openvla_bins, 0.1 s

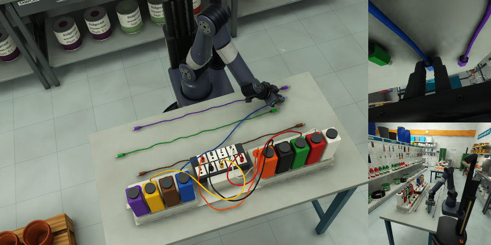R 444 -111 1724, 73 15 67, -33 -77 54, 15. Base. Camera 1443, -10 -54 -83

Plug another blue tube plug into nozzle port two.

124 124 117 124 127 127 0 128 128 128
